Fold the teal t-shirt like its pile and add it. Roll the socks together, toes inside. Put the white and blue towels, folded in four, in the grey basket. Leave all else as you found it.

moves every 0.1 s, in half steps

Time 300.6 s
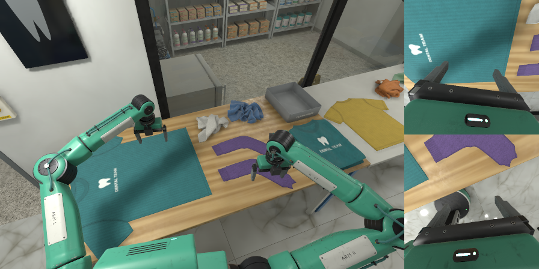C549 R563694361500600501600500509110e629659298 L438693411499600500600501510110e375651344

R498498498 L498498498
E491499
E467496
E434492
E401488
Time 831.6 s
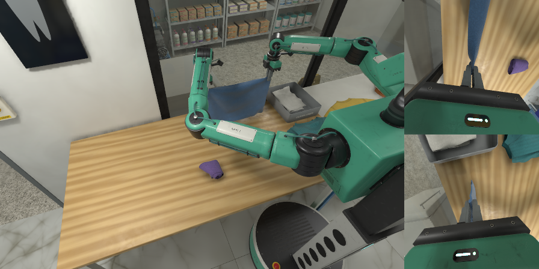C549 R593681514500600499529499404006e681624482 L501680485500600500530500405004e496652396

hold
hold
hold
hold
hold
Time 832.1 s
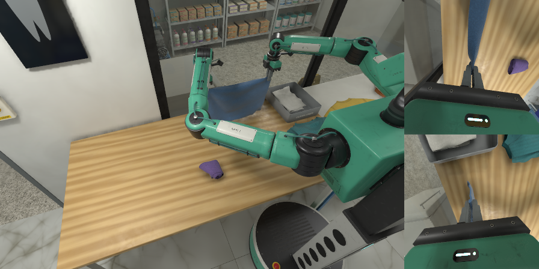C549 R593681514500600499529499404006e681624482 L501680485500600500530500405004e496652396

R504498493502500501500 L504498493502500501500
R506498487504500501500 L506498487504500501500
R510500480504500501500 L508500480504500501500e493500483
R512502474506500502500 L512500474506500502500e490500478
R514504469506500502500 L513502471506500502500e488504471
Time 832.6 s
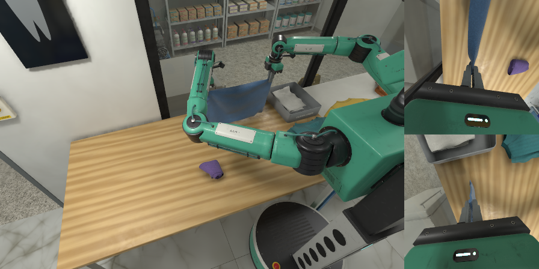C549 R594681511499600503529503404006e685622483 L502681482499600503530503405004e494652391

R514508467506498502500 L513508466506500502500
R513508466506498502500 L512508468508500500500
R513508466506500502500 L512508468506500500500
R513510466506500502500 L513510466506500502500
R514514469504500501500 L513514466
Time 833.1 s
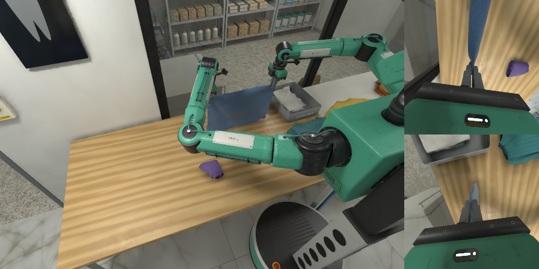C549 R597684501498600509530509405006e691621483 L505685472497600509530509405004e490654380

R514518469504500501500 L512516468504500501500
R512520468504500501500 L513518471504500501500
R512522468504500501500 L511520470504500501500
R511522470504500501500 L511520470504500501500
R511522470504500501500 L511520470504500501500
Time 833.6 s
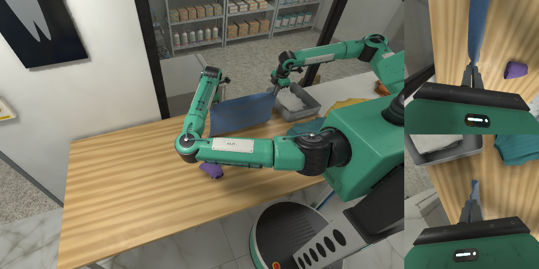C549 R600691493497599513530513405006e694622484 L508691464496599512530513405004e488656370

R511520470 L511520470504500501500
R511520470 L511520470
R511522470 L511520470502500501500
R513524471 L511522472
R513524471 L511522472
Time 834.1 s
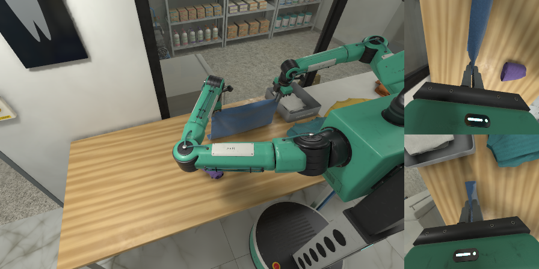C549 R602697485497599513530514405006e696624484 L510697457496599514530514406004e486656361

R511524472 L511522470
R511522472 L511522472
R511522472 L511524472
R511524472 L511524472
R511526472 L511524472
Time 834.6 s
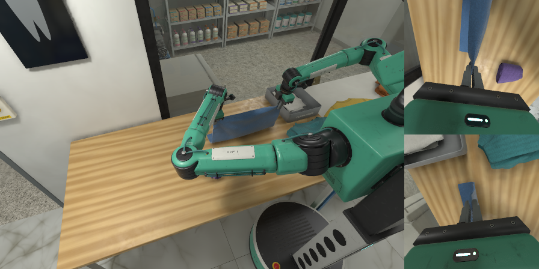C549 R604704478497599513530514405006e696627485 L513704449496599514530514406004e486656354

R511524472e496508501 L511522472
R513524473e496508501 L511522472498500499500
R511522470e497510501 L511522472
R511524470497500501500e497514501 L511522472
R511524472 L511522470498500499500
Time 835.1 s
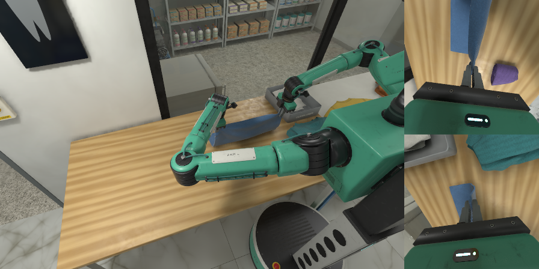C549 R607711470496599512530513405006e696629485 L515711442496599512530513405004e485656348

R513524473498500499500 L511522472
R511524472 L511524472498500499500
R510520474498500499500 L510520476
R509516478498500499500 L509516478
R507512483 L507512483
